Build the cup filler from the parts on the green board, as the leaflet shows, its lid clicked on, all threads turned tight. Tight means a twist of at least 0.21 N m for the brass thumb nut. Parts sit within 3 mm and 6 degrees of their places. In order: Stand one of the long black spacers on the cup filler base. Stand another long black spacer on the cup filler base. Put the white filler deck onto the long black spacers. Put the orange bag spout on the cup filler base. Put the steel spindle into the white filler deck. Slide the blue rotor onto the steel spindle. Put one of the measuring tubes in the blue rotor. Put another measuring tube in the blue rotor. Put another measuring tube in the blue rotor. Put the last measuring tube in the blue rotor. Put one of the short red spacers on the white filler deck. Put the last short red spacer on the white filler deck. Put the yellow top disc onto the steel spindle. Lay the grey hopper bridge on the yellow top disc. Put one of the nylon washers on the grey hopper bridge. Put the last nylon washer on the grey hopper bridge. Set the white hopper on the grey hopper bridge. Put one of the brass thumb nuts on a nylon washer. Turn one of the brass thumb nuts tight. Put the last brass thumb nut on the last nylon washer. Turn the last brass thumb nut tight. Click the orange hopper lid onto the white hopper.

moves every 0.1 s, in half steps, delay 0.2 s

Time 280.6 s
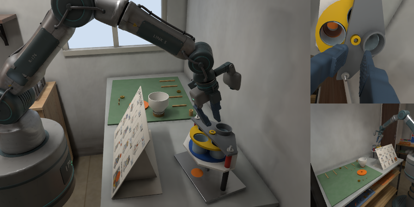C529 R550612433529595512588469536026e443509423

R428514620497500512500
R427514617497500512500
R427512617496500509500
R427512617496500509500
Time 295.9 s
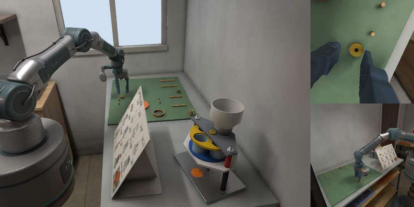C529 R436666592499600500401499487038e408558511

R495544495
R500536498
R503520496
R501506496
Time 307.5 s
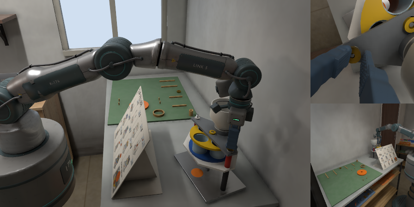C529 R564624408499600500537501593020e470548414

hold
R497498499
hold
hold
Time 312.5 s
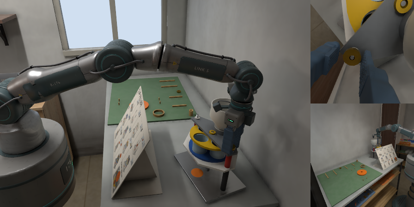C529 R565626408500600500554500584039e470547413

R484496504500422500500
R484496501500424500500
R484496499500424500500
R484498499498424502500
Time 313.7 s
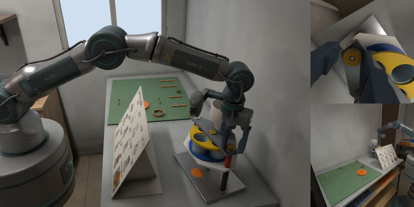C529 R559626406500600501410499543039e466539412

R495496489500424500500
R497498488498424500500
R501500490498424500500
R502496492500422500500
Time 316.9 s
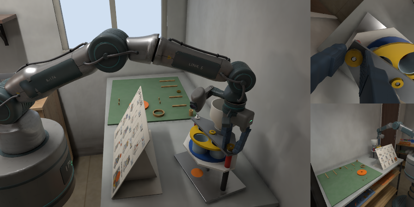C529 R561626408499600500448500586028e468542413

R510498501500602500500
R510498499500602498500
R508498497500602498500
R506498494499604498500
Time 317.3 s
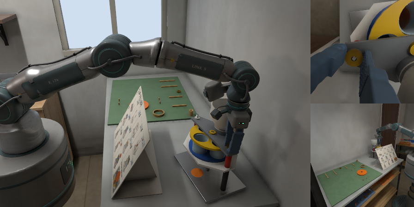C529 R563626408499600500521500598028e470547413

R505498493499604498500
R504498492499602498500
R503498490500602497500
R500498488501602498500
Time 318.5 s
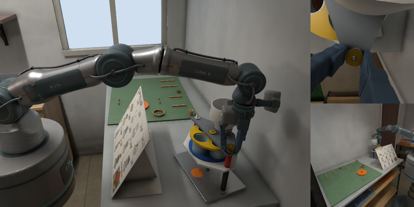C529 R566626404499600500599501486028e472552411

hold
hold
hold
R495496505500476498500
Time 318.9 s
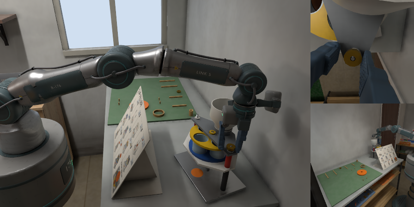C529 R566626404499600500599501486039e472553411

R500496512500432498500
R499496518500400500500
R494498518500388500500
R487498515500386500500
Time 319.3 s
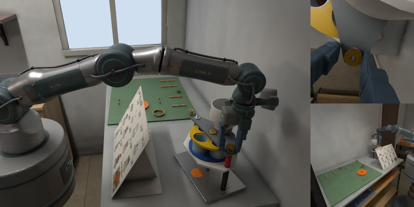C529 R567626405500600500598500518039e472553412

R482494515500388500500
R481496513500388500500
R480498510498388501500
R480496505498388501500
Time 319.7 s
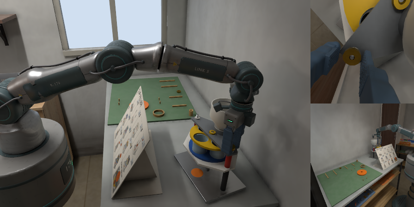C529 R565626408500600500554500584039e470547413

R480496501500388502500
R480496497500388502500
R481498495500388500500
R481498493500388500500
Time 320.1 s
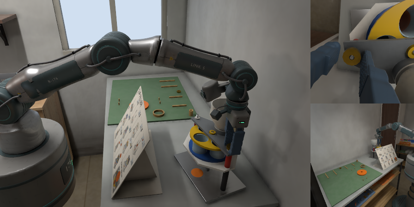C529 R562626409500600501474499597039e468542413

R483498489500388500500
R489496486497388500500
R492496484497388499500
R494496485498388501500
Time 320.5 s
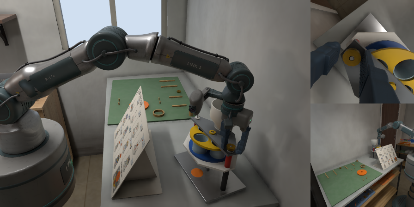C529 R559626407500600501412499547039e466538412

R497498484500388500500
R502498484500388500500
R505498487498388500500
R507498490498388499500
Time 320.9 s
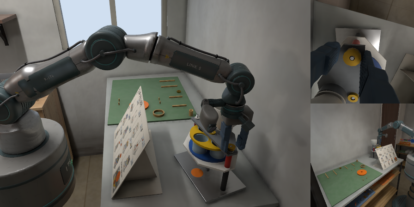C529 R559626403499600501406500467039e466539410

R510496493500388497500
R507496496500412497500
R503496501499456498500
hold
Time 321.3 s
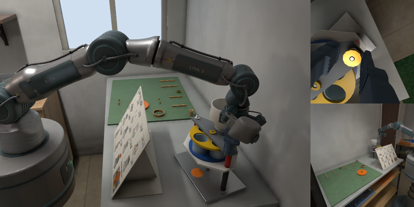C529 R561626401500600501459501409039e468543409

hold
hold
R497496503500502500485
R497496505
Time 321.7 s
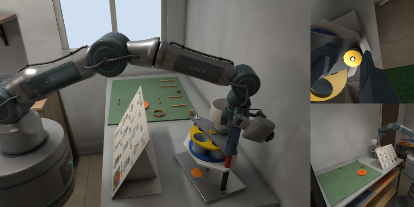C529 R561626401500600500469500405039e468543410

R497498505
R497498503500506500500
R493498504500542500500
R490498508500580500500
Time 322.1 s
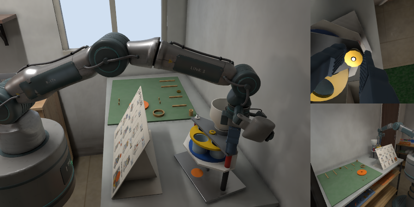C529 R561626401500600500467500406029e468543410

R489498510500600500500
R489498512500604500500
R492498514500604500500
R494498513501604498500
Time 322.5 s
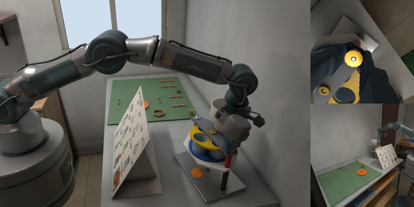C529 R560626402500600500416500445029e467541411

R496498514501604498500
R499498514502604500500
R502498514502602500500
R504498513502602500500
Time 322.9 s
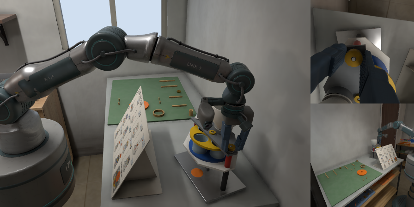C529 R559626405499600500402499518029e466539412

R506498511502604499500
R508498509502604499500
R510498508500604497500
R511498506501604498500
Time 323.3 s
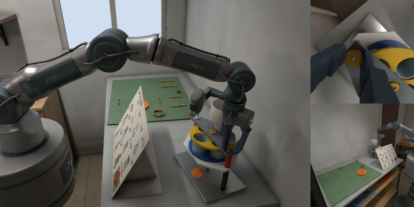C529 R560626407499600500440499580029e468541413

R512498503501604498500
R511498499501602498500
R510498497500602498500
R509498495500604498500
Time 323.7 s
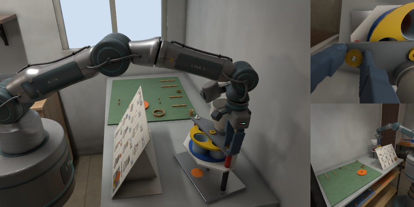C529 R563626408499600500511500599029e469545413

R508498493499604498500
R507498492499604498500
R504498489499602498500
R502498488498602499500
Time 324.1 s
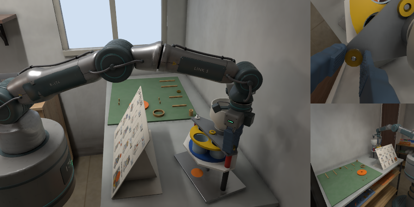C529 R565626407499600501576500564029e471550413

R500498488500602500500
R497498489500596500510
R497498492498562498500
hold
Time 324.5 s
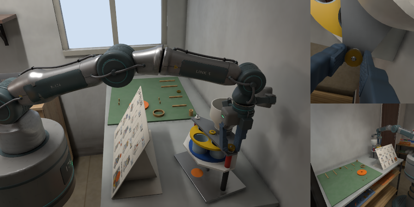C529 R566626404499600501600501497029e472552411

hold
R497498504500492500500
R499498510500454500500
R500498514500412500500
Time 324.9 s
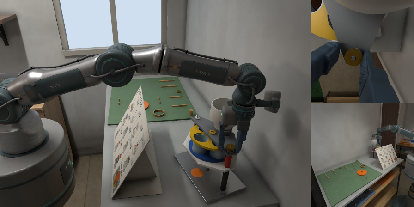C529 R566626404500600501599500488039e472552411

R496496518500390500500
R491496517500388500500
R485496515500388500500
R481496514500388500500
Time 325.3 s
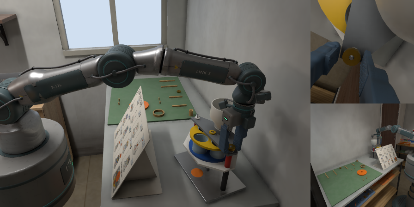C529 R567626407500600501583500556039e472552413

R480496511500388500500
R481498507500388500500
R480498503500388500500
R480498501498388500500
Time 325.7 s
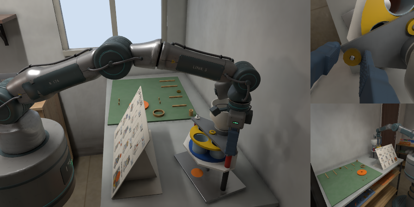C529 R563626409500600501515499599039e469545413

R480496497498388500500
R481496493499388502500
R483496489499388502500
R486498489500388500500
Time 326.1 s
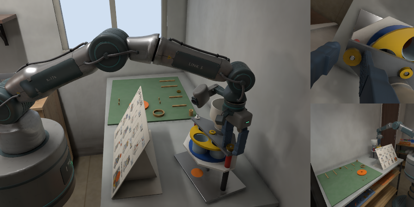C529 R560626408500600501438499578039e467540413

R489496486499388498500
R493496483497388499500
R497498484498388501500
R499500486498388500500
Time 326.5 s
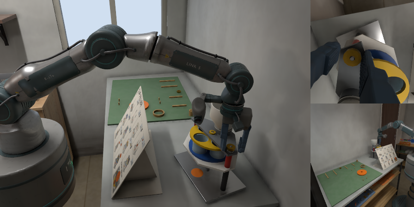C529 R558626405500600501400500508039e466538412

R502498486500388500500
R505494487498388499500
R510496492498388499500
R513498495499396499500
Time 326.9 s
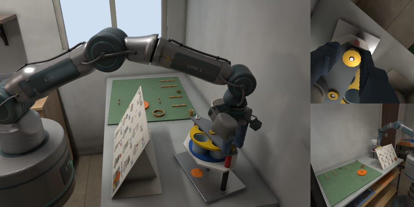C529 R559626401499600501427500432039e467540410

R506498498500434500500
hold
R496496501
R496498501499500498500
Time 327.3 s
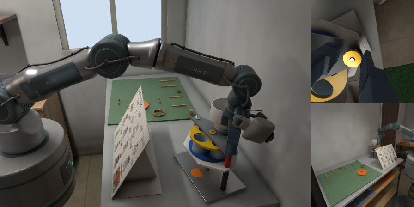C529 R561626400499600500468500405039e468544410

hold
hold
R497496505500500500485
R498496507
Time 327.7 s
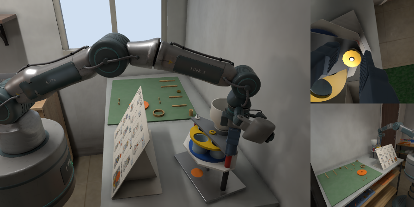C529 R561627400499600500468500405039e468543410

R498496507
R497498503500508500500
R494498506502542499500
R490498508501580497500
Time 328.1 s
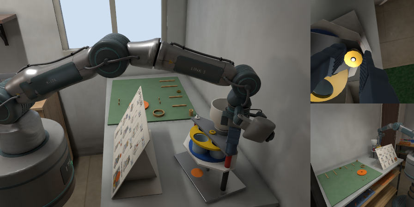C529 R562626401499600500467500406029e468544410

R487498510500600500500
R489498513500604500500
R492498514501604501500
R495498516502604501500
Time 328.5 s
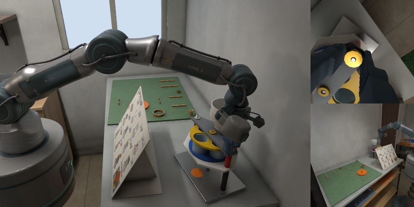C529 R560626402500600500416500445029e467540411

R496498516502602501500
R499498516500602500500
R502498514500604500500
R504498513502604500500
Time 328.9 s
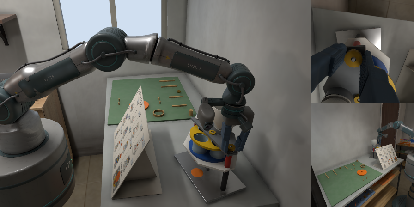C529 R559626405499600500402499517029e467540412

R507498512502602499500
R509498511502602499500
R511498509501602499500
R512498507501602498500
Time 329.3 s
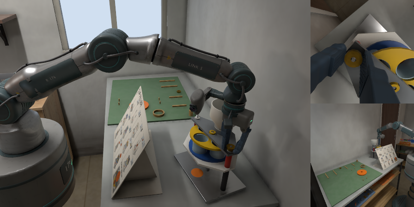C529 R560627407499600500440499580029e468542413

R513498502501604498500
R513498499501604498500
R512498497500602498500
R511498495500602498500
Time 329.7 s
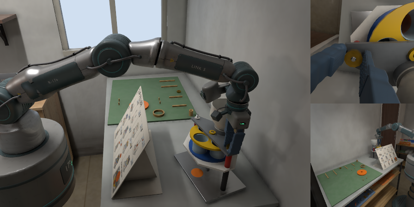C529 R563627408498600500512500599029e470546413

R508498493499604498500
R505498493501604497500
R504496492500602497500
R502496491498602499500
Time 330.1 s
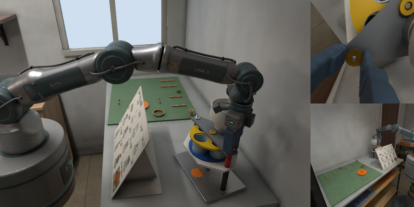C529 R565627407499600501577500564027e471550412

R500496491498602499500
R499496491498596499512
R499496494498562498500
hold
